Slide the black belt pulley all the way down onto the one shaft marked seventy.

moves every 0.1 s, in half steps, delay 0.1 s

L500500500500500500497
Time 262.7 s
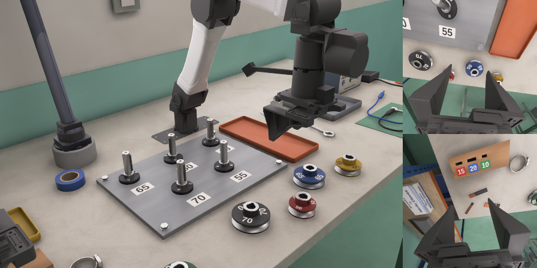C526 R429586329500600501576499565075 L540588425499600499575501566075

L497502489499492497500
L493506471495478493496
L482510452492466489500
L472514433491454486496
L462522419491448484500
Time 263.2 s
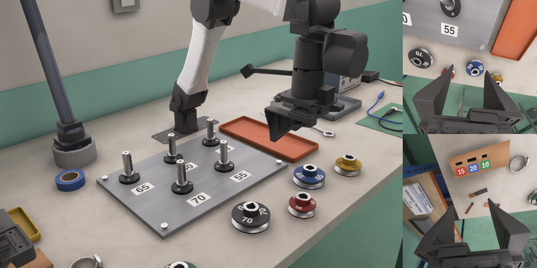C526 R429586329500600501576499565075 L538588421502600497568501573064

L454526408491444484497
L452532402490440481500
L455536397490436481497
L457538393489436478500
L462538389489434478500
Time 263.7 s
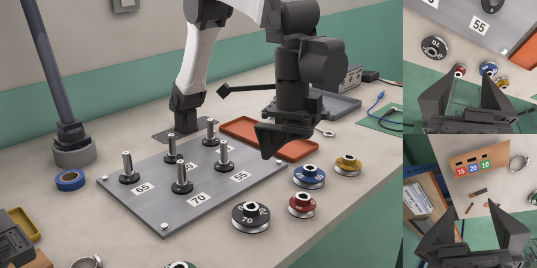C526 R429586329500600501576499565075 L528591406511599493548501588058

L463542390489436478500
L464544393489440478500
L469542400489446478500
L476540413490454481500
L482538432492462485500
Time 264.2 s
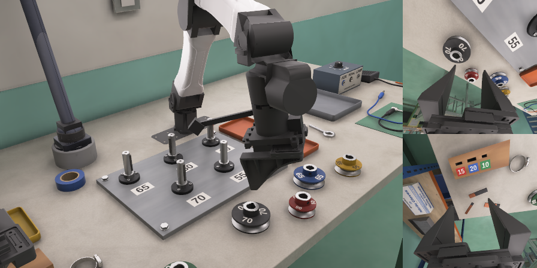C526 R429586329500600501576499565075 L521597393520598494526500597058

L490536450
L498528465496478491500
hold
L507510479
L508508481497494494500
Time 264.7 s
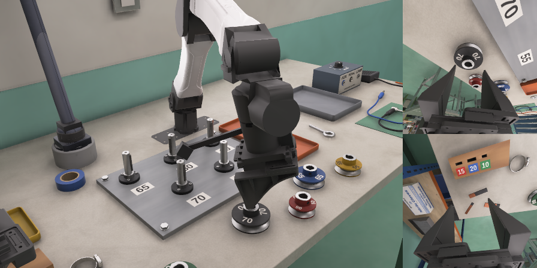C526 R429586329500600501576499565075 L519601389524597495515501599058

hold
L504508484
hold
hold
L503508486
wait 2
L500520487
L496532486498498499500
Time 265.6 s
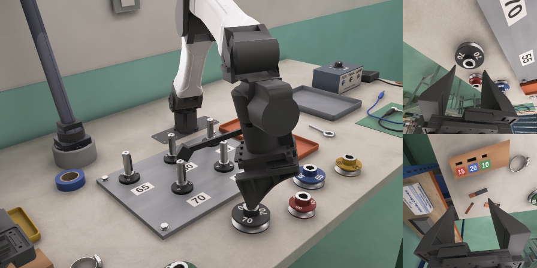C526 R429586329500600501576499565075 L519601388525597495514501599058

L491544491499498502500
L488556498501500503500
L486564504504500505500
L487560507
L490550502
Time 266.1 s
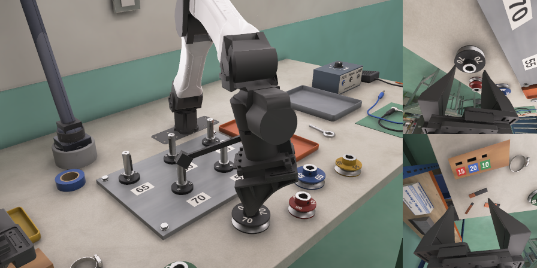C526 R429586329500600501576499565075 L518606388525597495514501599058

L492542498503500504500
L492534498
hold
hold
L491524500504500502460
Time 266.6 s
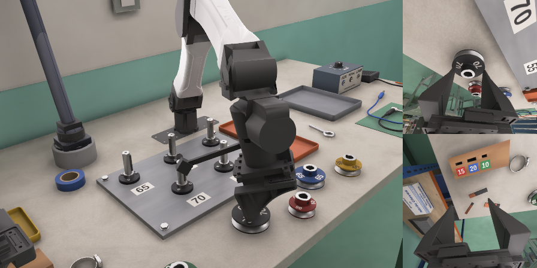C526 R429586329500600501576499565075 L518608388525597495514501599057

L491524500504500502460
L491524500504500502460
L491524504505500503471
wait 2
L492490498501504503500
L492456494496512500500
L491426491492524498500
L491400491488538496500
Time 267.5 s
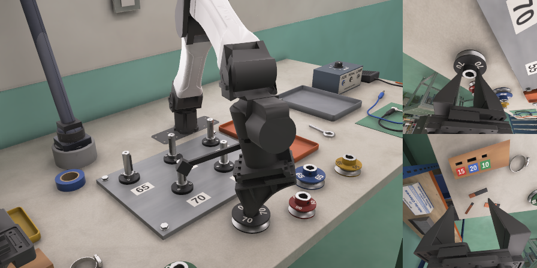C526 R429586329500600501576499565075 L518607388525597495515502599029

L490384490487552495500
L488376489484560496500
L484376496482566495500
L479382505485568494500
L471400516488570496500
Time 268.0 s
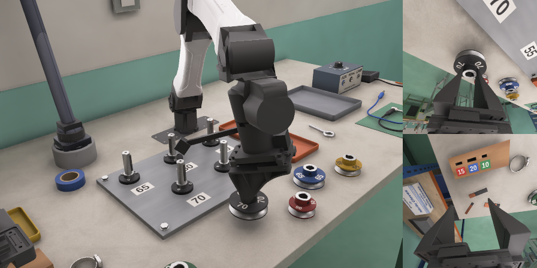C526 R429586329500600501576499565075 L517598389523597488539502592029

L465414527495572497500
L463424530495572497500
L462430534496572498500
L460432538496572498500
L458434537496570498500
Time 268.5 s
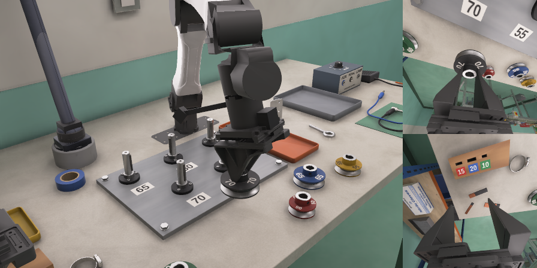C526 R429586329500600501576499565075 L512590393518596481567502574029

L456434536494570499500
L456434536492570498500
L455438537492570498500
L453442536492570498500
L453448538492570498500
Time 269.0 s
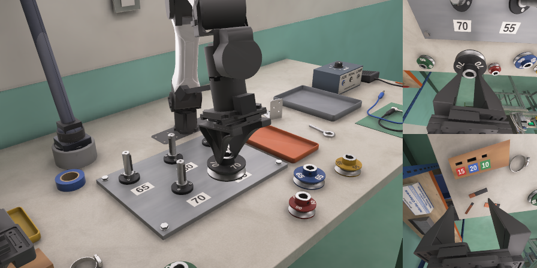C526 R429586329500600501576499565075 L506584398511597476588501547029

L451454537490572497500
L451460537490572497500
L449464536490570497500
L450468535489570499500
L451472533489570499500
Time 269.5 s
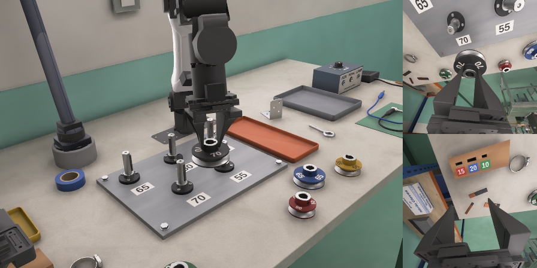C526 R429586329500600501576499565075 L499581404503596474599501515029

L450474530488568498500
L451476528488568498500
L454478523485562499500
L455480517483556498500
L460484511482546500500
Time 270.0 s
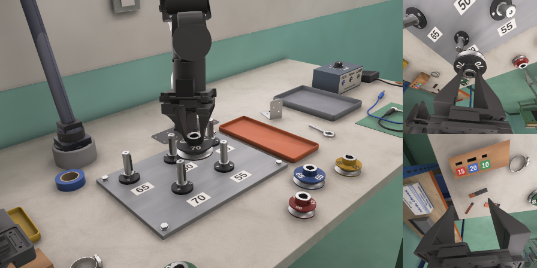C526 R429586329500600501576499565075 L492581410495597475598501483029

L463490505482536500500
L470496502484526501500
L478500499
L484496496486510501500
hold
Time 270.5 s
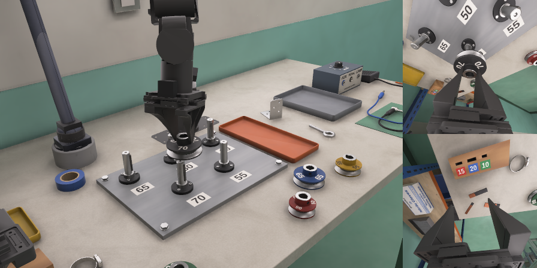C526 R429586329500600501576499565075 L487584413491596475595501469029

hold
L494478486
hold
hold
hold
hold
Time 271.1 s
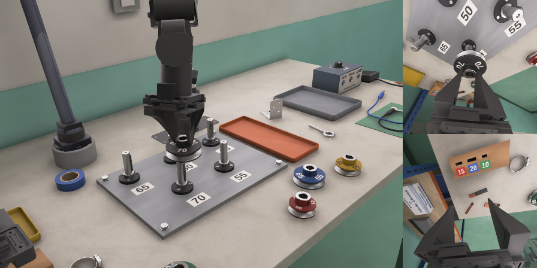C526 R429586329500600501576499565075 L487584413491596475595501469029

hold
L490486485486502501500
L487492482486500501500
L483500480487500500500
L483506482488500501500
L485510481
L491512482491498500500
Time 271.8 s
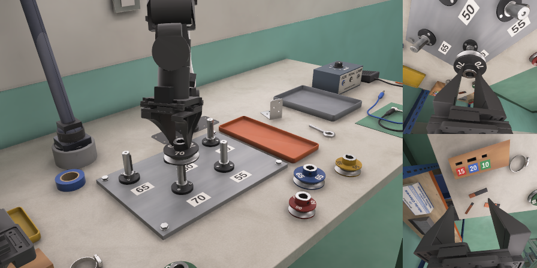C526 R429586329500600501576499565075 L485586413491596474595500468029

L495514484
L496514482494498499500
L498516483
L498520483
L499522486
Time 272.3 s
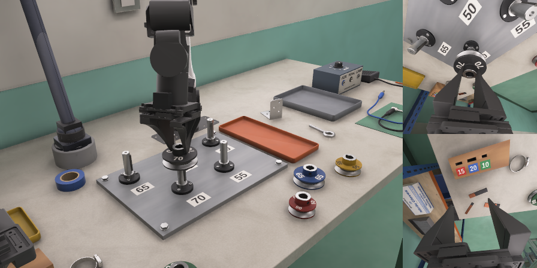C526 R429586329500600501576499565075 L485589412491596474595500469029

L498524487496498500500
L497520489
hold
hold
hold
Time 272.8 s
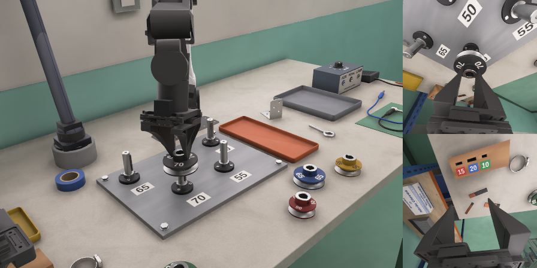C526 R429586329500600501576499565075 L485592412491596474595500469029

L500506482495500502500
L502514479492502502500
L502526479
L501538480
L500544482
L499548484494502503500
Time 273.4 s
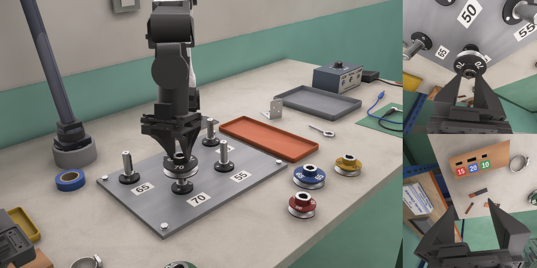C526 R429586329500600501576499565075 L485595412491596474595501469029

L501544485495502502500
L500540487
L500532487
L501520489
L501516489496500500500
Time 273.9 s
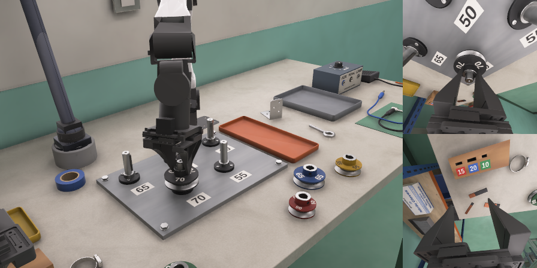C526 R429586329500600501576499565075 L485601412490596474595501469029

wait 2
L501514489497500501529
L501512489
hold
L493512496500502504500
L492510498500502504500
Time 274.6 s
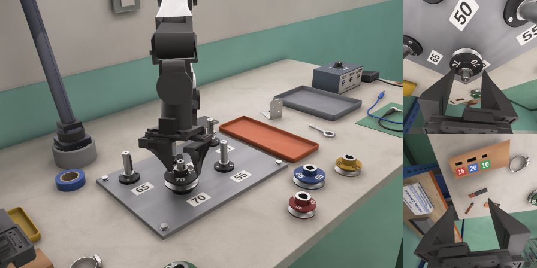C526 R429586329500600501576499565075 L487600411492596472595499469058

L490508502502502505500
L491502513506502506500
L491490525511502506500
L491462529
L490428531
L492396523504504505500
L499372511496506503500
L513366509492508502500
L531376519492508502500
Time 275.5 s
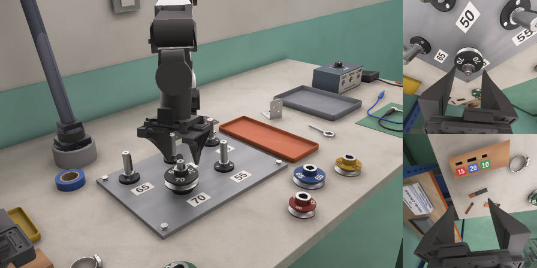C526 R429586329500600501576499565075 L486591413491596475595501469058

L553404533496506503500
L573428541499502502500
L572452543500500500500
L559466538500500500500
L536474526
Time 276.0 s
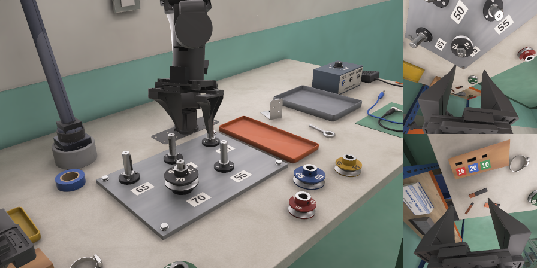C526 R429586329500600501576499565075 L496578416491595472595500470058

hold
hold
hold
hold
hold
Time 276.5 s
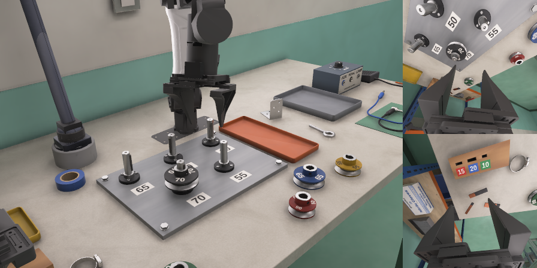C526 R429586329500600501576499565075 L500577418491596473595500469058

hold
hold
hold
hold
hold
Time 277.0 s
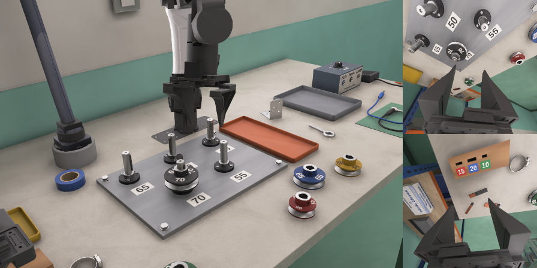C526 R429586329500600501576499565075 L499577418491596473595500469058

hold
hold
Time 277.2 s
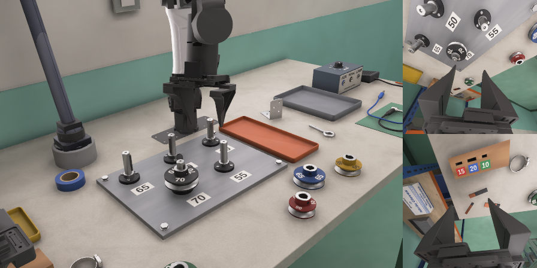C526 R429586329500600501576499565075 L499577418491596473595500469058

hold
hold
hold
L500480500
done
